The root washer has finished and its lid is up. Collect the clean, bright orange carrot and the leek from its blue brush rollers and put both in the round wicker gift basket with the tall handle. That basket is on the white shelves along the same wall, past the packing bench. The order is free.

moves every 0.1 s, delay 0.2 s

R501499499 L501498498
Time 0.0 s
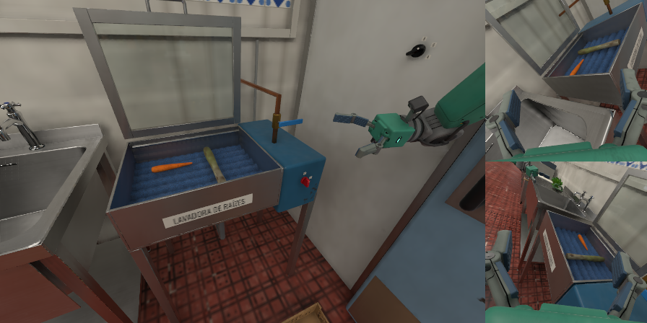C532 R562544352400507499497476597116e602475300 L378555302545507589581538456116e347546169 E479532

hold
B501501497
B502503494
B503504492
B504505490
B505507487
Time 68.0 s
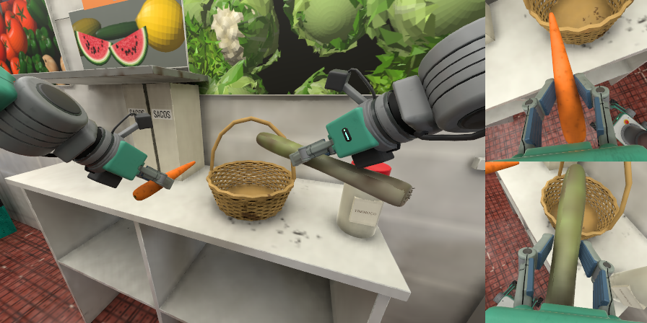C520 R530526330458557570586500551036e634493269 L455544340536571561587500450023e416461236 E492520

B517505460
B512504471
B507502484
hold
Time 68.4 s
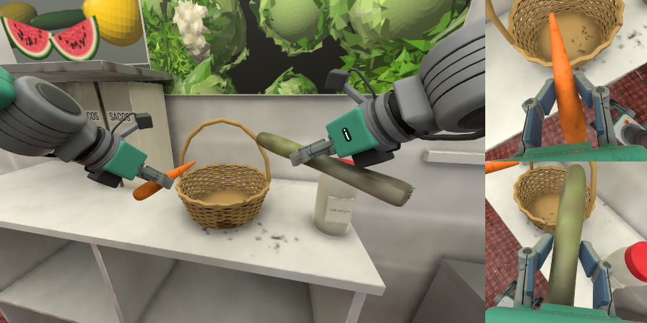C520 R530526330458557570586500551036e634492269 L455544339536571561587500450023e416460236 E492520

hold
hold
hold
hold
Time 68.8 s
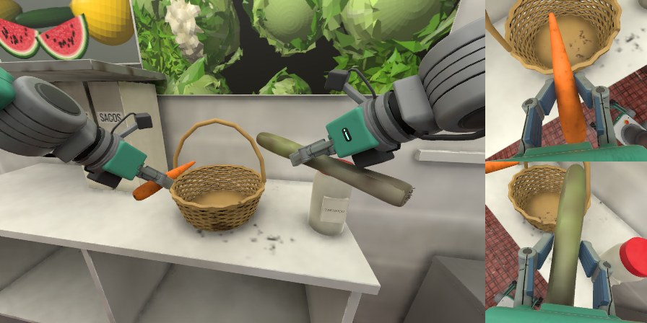C520 R530526330458557570586500551036e634492269 L455544340536571561586500450023e416461236 E492520

L502499506498500501500
L507500513496500502500
L514502525493499504500
L520505534492499505500
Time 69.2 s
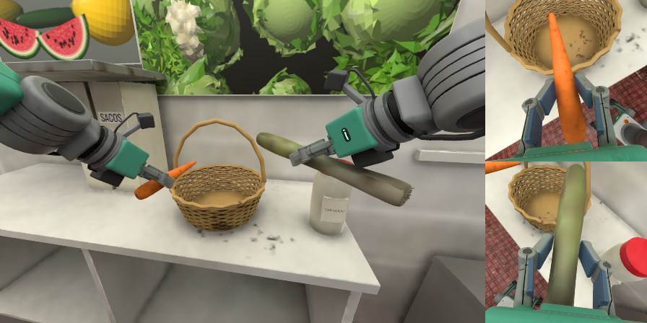C520 R530526331458557570586500551036e634492270 L456544343535573559586500450023e421461239 E492520

L523507540493499505500
L523509540494500504500
L521511536495500503500
L517514532497500502500
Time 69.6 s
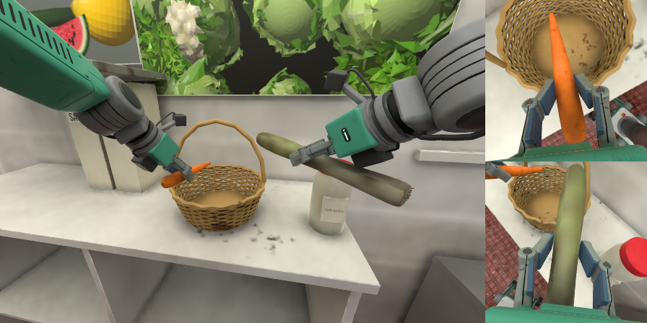C520 R530526331458557570586500551036e633492269 L465547358529581551587500451023e440467253 E492520

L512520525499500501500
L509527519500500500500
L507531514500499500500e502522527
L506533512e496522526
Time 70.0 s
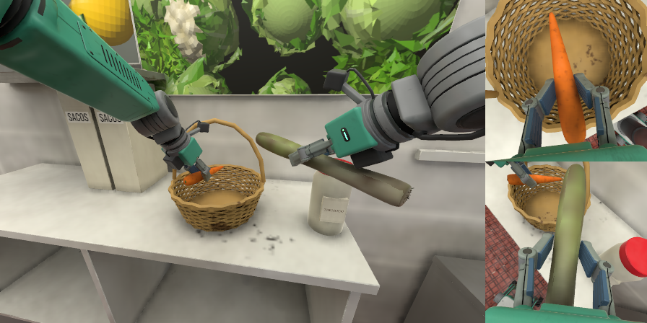C520 R529526330458557570586500551036e632492269 L471556370527584547587500450023e447477265 E492520

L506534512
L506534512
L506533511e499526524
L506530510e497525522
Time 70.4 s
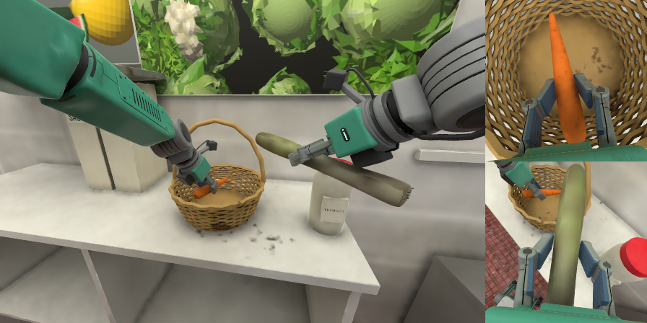C520 R529526330458557570586500551036e633492269 L475571375527584547587500451017e447486275 E492520

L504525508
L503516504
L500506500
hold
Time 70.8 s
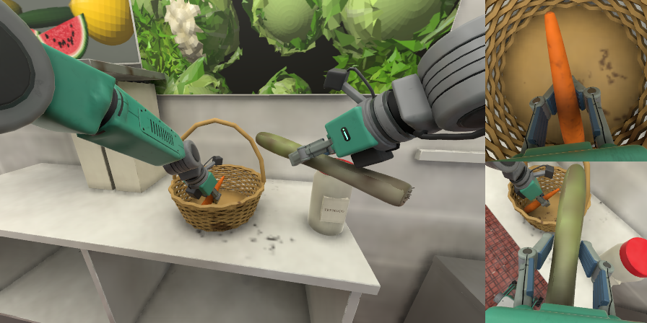C520 R529526330458557570586500551036e633492269 L477581379527584547587500451000e446492280 E492520

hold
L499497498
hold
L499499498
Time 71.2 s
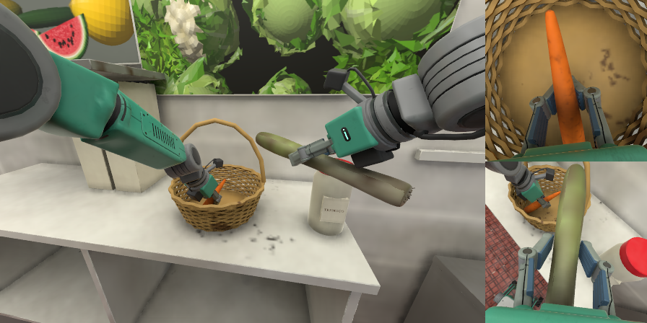C520 R529526330458557570586500551036e633492269 L477582379527584547587500451000e446494281 E492520

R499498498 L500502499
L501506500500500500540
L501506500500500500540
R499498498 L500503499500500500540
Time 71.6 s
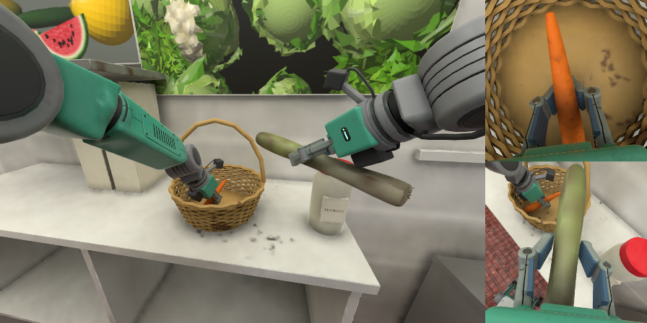C520 R529526330458557570586500551036e633492269 L477583380527584547587500451000e446495282 E492520

L498499498501500500540
L498497498501500500530
hold
hold
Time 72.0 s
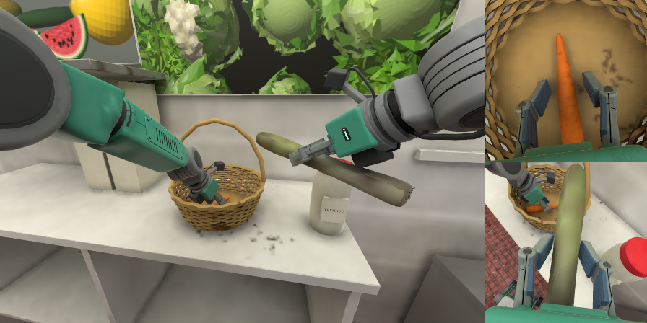C520 R529526330458557570586500551036e633492269 L477585380527584548587501451052e446495282 E492520

L498494498
L498488496
L496475492
L493464488
